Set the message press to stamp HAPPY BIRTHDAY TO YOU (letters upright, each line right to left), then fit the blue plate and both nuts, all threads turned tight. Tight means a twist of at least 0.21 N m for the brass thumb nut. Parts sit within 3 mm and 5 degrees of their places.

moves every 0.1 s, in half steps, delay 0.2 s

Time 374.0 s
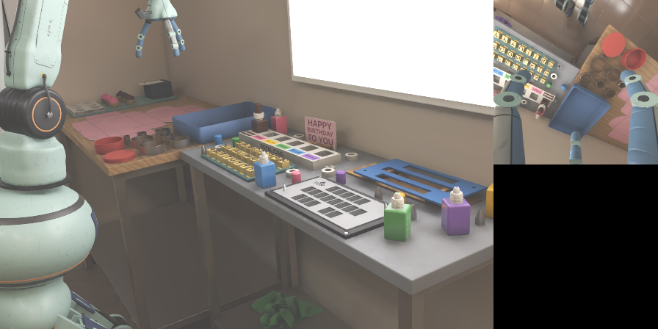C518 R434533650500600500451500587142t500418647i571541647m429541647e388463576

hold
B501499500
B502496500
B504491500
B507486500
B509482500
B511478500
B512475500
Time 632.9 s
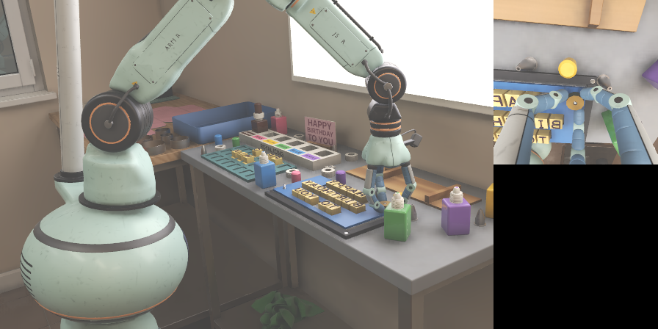C518 R559607501500600500504500400029t500477646i519507645m483516645e495486511

R500490500
R500472502t500501500
R501466506500496500500t500495500i505505500m495501500
R504472513500488500500t500494501i505506501m494500500
R507484517500480500500i505506501
R505492517500470500500m497499500
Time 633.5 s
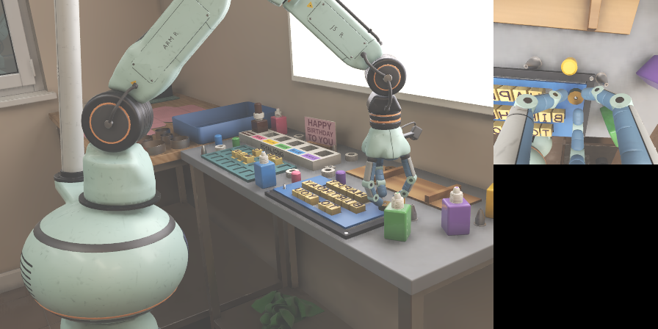C518 R559601502500600500506500400034t500475646i521509645m479516646e492483511

R506498519500464500500t500499500i502502501
R508500523500464500500t500499500
R509500525500464500500
R509500525500464500500
R509500525500464500500
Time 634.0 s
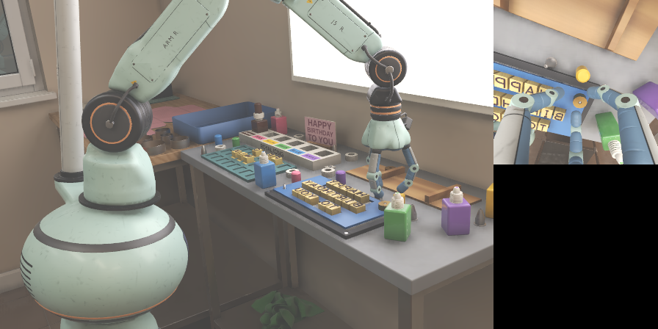C518 R561600508500600500535500406042t500471646i526514647m475515646e493484514

R507500525500464500500
R507500525500462500500
R509500525500464500500
R509500525500464500500
R509500525500464500500
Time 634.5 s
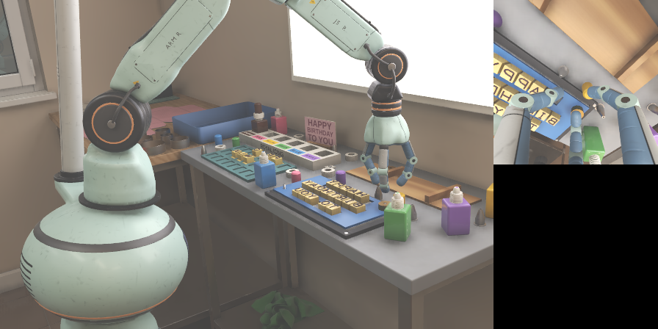C518 R564600514500600499565499424042t500471646i526514647m475515646e494485517

R509500525500464500500
R507500525500464500500
R507500525500464500500
R509500525500464500500
R508500523500464500500
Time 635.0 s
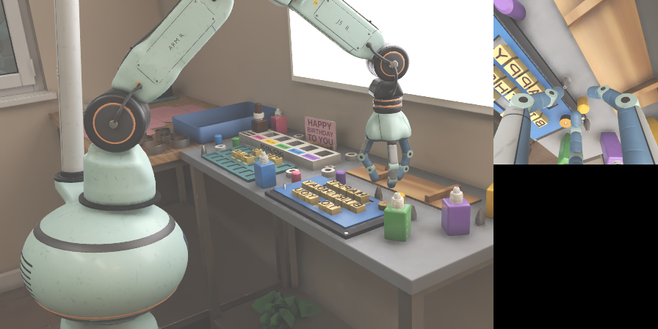C518 R566600521500600499587499451042t500471646i526514647m475515646e495487520

R509500525500464500500
R509500525500464500500
R507500525500464500500
R507498525502464500500
R509500525500464500500
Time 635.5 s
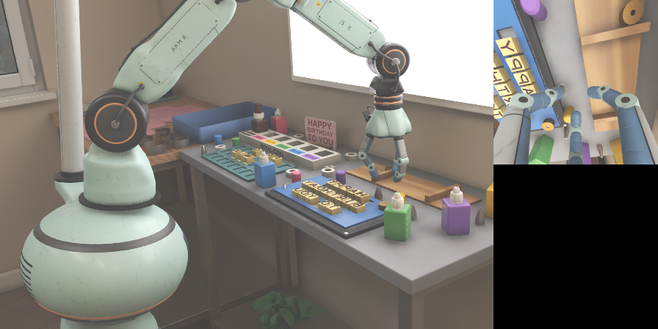C518 R568600528500600499599499483042t500471646i526514647m475515646e496488523

R509500525500464500500
R509500527500464500500
R507500525500464500500
R507500525500464500500
R509500525500464500500
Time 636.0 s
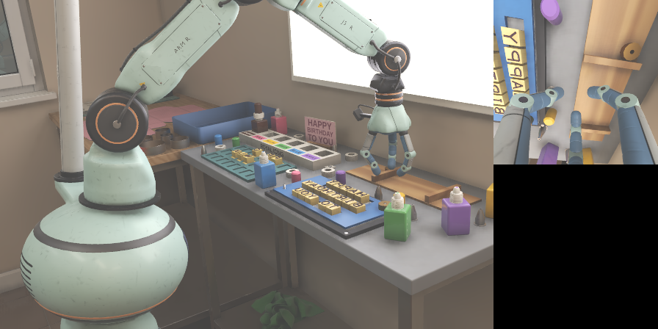C518 R570600535501600499598500517042t500471646i526514647m475515646e497491526

R509500525500464500500
R509500525500464500500
R509500525500464500500
R509500525500464500500
R507500525500462500500
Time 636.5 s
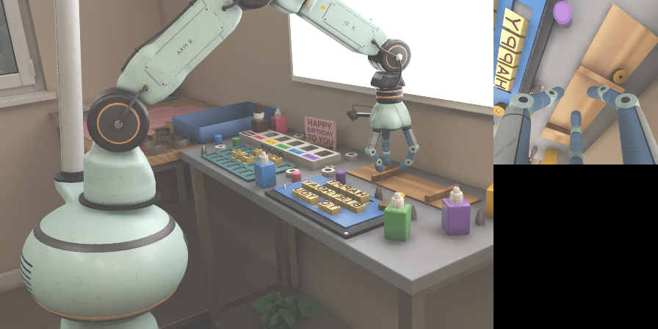C518 R573600542501600499587500550042t500471646i526514647m475515646e499493529

R507500525500464500500
R509500525500464500500
R509500525500464500500
R507500527500468500500
R505502542500476500500
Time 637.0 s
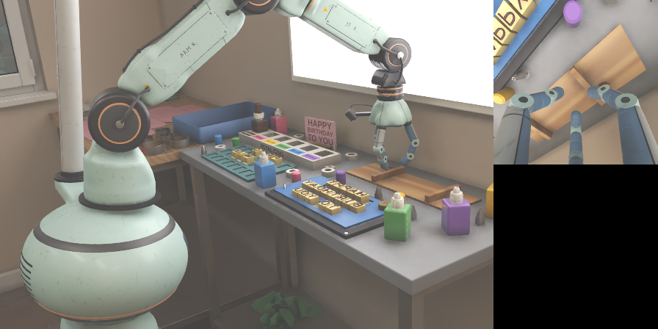C518 R575600549501600499564500576042t500471646i526514647m475515646e500496532

R508502568
R507508572
R505520548502500500500
R502520520
R501510504
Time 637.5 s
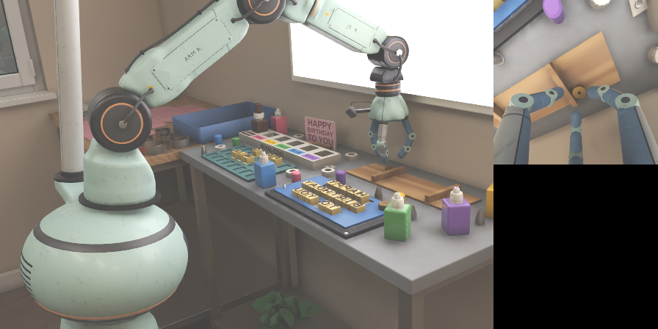C518 R577601563501600499553500585042t500471646i526514647m475515646e502502538

R500502502
hold
hold
hold
R498512498
